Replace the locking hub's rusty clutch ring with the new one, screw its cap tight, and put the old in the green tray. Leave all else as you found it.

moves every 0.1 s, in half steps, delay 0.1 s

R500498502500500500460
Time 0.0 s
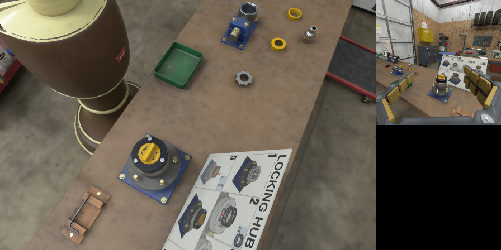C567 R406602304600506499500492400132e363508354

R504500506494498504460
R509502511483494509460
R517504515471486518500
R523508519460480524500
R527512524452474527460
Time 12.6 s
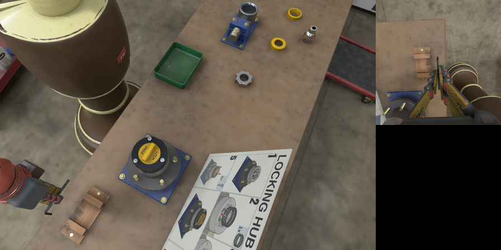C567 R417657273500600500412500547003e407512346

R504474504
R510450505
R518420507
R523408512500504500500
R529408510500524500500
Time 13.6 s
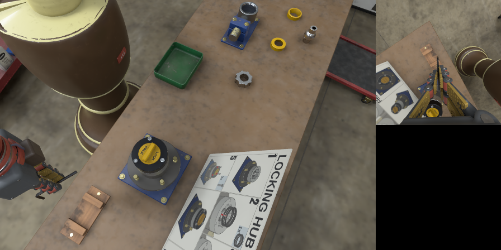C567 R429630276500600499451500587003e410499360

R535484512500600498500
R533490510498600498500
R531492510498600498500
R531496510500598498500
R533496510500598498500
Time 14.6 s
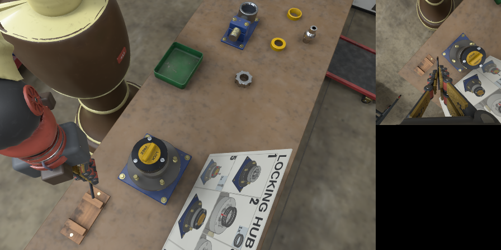C567 R448628281500600499597500524003e417499363

R532496508500598498500
R533496510498600498500
R531496512500600498500
R531496512500598498500
R531496510500598498500
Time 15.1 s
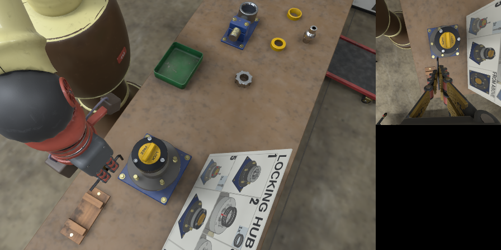C567 R457628283500600500579500438003e421499364

R531496510498598498500
R529496510498594498500
R527496510500584498500
R520496507500564498500
R512496505500542500500
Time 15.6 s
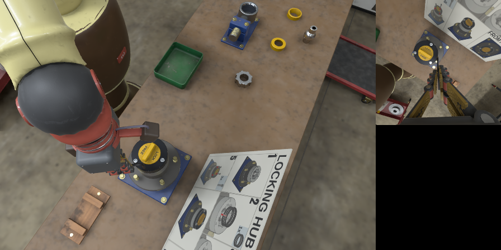C567 R465628285500600500508500400003e424500364

R506496504500522500500
hold
hold
hold
hold
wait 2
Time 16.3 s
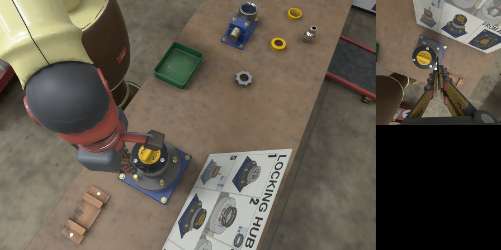C567 R466628286500600500494500400003e425500364

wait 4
R509498521500518500500
R522500539498536500500
R532500556498550500500
R534500560500554500500
R525508546500540498500
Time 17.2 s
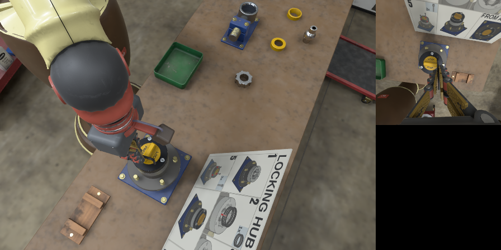C567 R471628294500600499467499406003e426498368

R512516525500524498500
R503520510
R500518504
R500512504500500500500
R500504504
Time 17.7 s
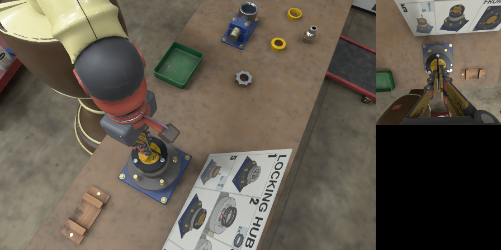C567 R474634299500600500452500412003e428499369

R498502504
R498502504
hold
R498502502
hold
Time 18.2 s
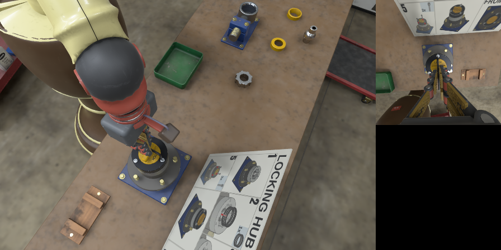C567 R474634299500600499452499412003e428499369

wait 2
R500498504
R500494504
R502492502
R502494498
hold
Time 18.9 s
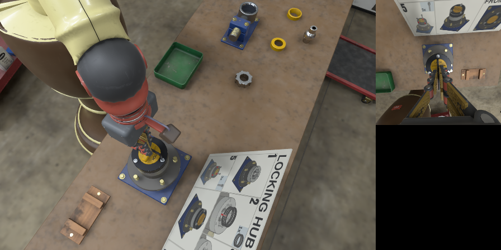C567 R474634299500600500452499412003e428499369

R500500502
R500502502
R498502502
R498502504
hold
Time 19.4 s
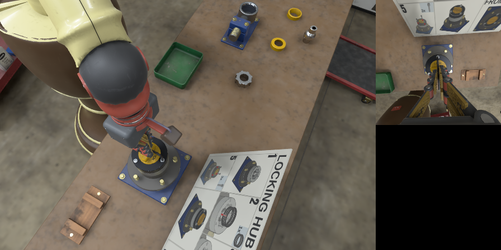C567 R474635298500600499452499412003e429500368

hold
hold
hold
R498498502500500500510
R498498502500500500508
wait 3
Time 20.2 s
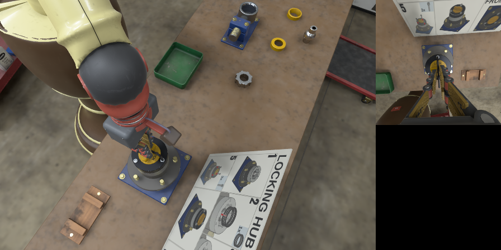C567 R474635298500600499452499412011e429500368

R500494504
R506494500498500496500
R516496493495500490500
R525498488491500485500
R529498486491500483500
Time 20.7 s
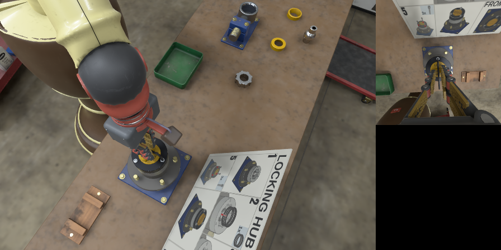C567 R476635297503600498452500412014e429500368

R523498489493500488500
R510500495
R502500502498500498500
hold
hold
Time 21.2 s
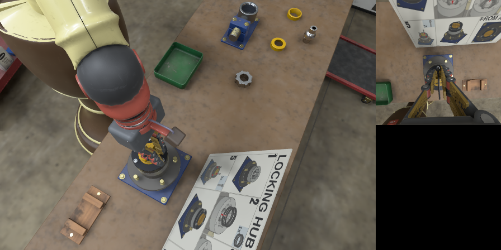C567 R481636295511599493452499412014e428500368

hold
hold
hold
R500498502500500498486
hold
hold
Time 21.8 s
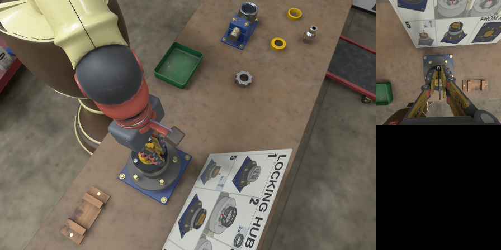C567 R481636295512599493452500412014e428500368

hold
hold
hold
hold
hold
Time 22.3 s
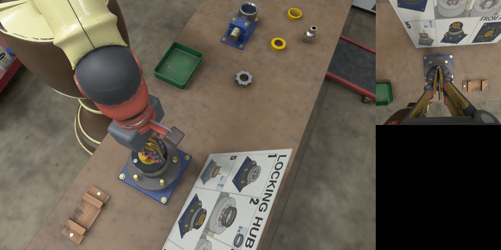C567 R481636295512599493452500412004e428500368

R500494502502500504500
R502494500505500510500
R504494500507500514500
R506496498509500517500
R504496500507500512500
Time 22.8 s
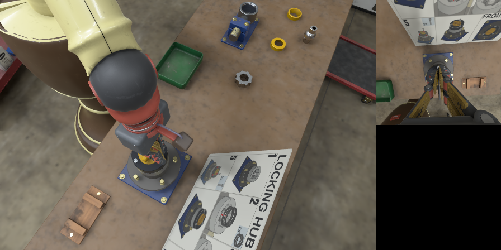C567 R482636294504600497452500412004e431502366

hold
hold
hold
R500496502
hold
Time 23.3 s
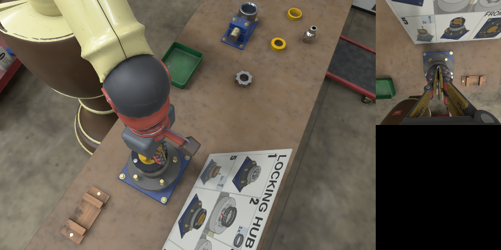C567 R482636294500600500452500412004e433503365

hold
hold
R498496500500476500500
R498498500500448500500
R498498498500422500500
